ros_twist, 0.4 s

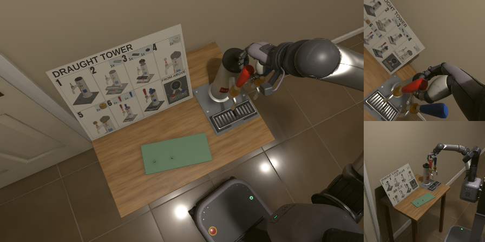R 500 -99 1141, -1 1 -100, 99 -14 -1, 25, tips 11 20 104, 20 57 105, 5 58 105, -9 35 48. Base. Camera 371 255 1668, 21 -24 -95, -60 -80 7

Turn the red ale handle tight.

twist: {linear: {x: 0.000, y: -0.002, z: 0.000}, angular: {x: -0.01, y: -0.01, z: -1.53}}
gripper: {position: 0.010}
thumb: {thumb_x: -0.003, thumb_y: -0.029, thumb_z: 0.007}
index: {index_x: 0.003, index_y: 0.013, index_z: 0.002}
middle: {middle_x: 0.000, middle_y: 0.014, middle_z: 0.003}
ring: {ring_x: 0.000, ring_y: 0.002, ring_z: 0.000}
cmd_vel: {linear: {x: 0.000, y: 0.000}, angular: {z: 0.000}}
